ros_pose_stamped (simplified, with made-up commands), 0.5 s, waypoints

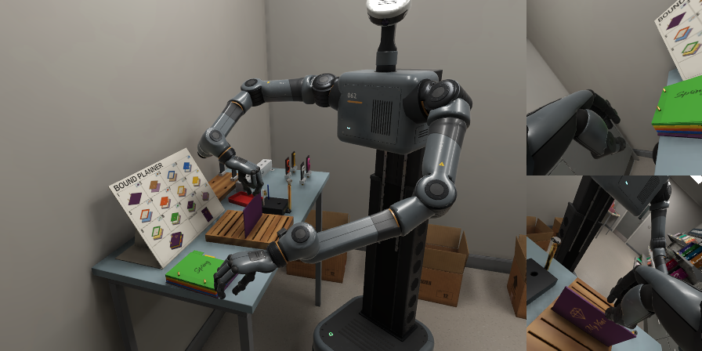R 443 -237 167, -6 10 -99, -54 84 12, 7, tips 17 35 124, 25 59 125, 6 58 125, -13 40 67. L 734 39 78, 42 -28 -86, -81 32 -50, 26, tips 17 -26 124, 25 -68 125, 6 -68 125, -14 -68 121. Base. Camera 1095 661 639, -58 -74 -35, -77 63 -5
right_pose: {position: {x: 0.4426, y: -0.2367, z: 0.1666}, orientation: {x: 0.281, y: -0.958, z: -0.056, w: 0.015}}
right_gripper: {position: 0.0067}
right_thumb: {thumb_x: 0.0167, thumb_y: 0.0354, thumb_z: 0.1237}
right_index: {index_x: 0.0246, index_y: 0.0590, index_z: 0.1245}
right_middle: {middle_x: 0.0056, middle_y: 0.0582, middle_z: 0.1247}
right_ring: {ring_x: -0.0131, ring_y: 0.0402, ring_z: 0.0669}
left_pose: {position: {x: 0.7340, y: 0.0394, z: 0.0779}, orientation: {x: -0.533, y: 0.805, z: -0.242, w: 0.100}}
left_gripper: {position: 0.0258}
left_thumb: {thumb_x: 0.0167, thumb_y: -0.0256, thumb_z: 0.1241}
left_index: {index_x: 0.0254, index_y: -0.0678, index_z: 0.1249}
left_middle: {middle_x: 0.0056, middle_y: -0.0680, middle_z: 0.1245}
left_ring: {ring_x: -0.0145, ring_y: -0.0682, ring_z: 0.1211}
base: {forward: 0.0000, left: 0.0000, turn_left: 0.000}

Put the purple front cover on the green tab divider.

right_pose: {position: {x: 0.4423, y: -0.2410, z: 0.1449}, orientation: {x: 0.282, y: -0.958, z: -0.050, w: 0.015}}
right_gripper: {position: 0.0069}
right_thumb: {thumb_x: 0.0168, thumb_y: 0.0350, thumb_z: 0.1238}
right_index: {index_x: 0.0243, index_y: 0.0592, index_z: 0.1246}
right_middle: {middle_x: 0.0056, middle_y: 0.0588, middle_z: 0.1249}
right_ring: {ring_x: -0.0131, ring_y: 0.0402, ring_z: 0.0670}
left_pose: {position: {x: 0.7340, y: 0.0393, z: 0.0779}, orientation: {x: -0.533, y: 0.805, z: -0.242, w: 0.100}}
left_gripper: {position: 0.0254}
left_thumb: {thumb_x: 0.0166, thumb_y: -0.0256, thumb_z: 0.1241}
left_index: {index_x: 0.0252, index_y: -0.0680, index_z: 0.1249}
left_middle: {middle_x: 0.0056, middle_y: -0.0681, middle_z: 0.1246}
left_ring: {ring_x: -0.0147, ring_y: -0.0684, ring_z: 0.1211}
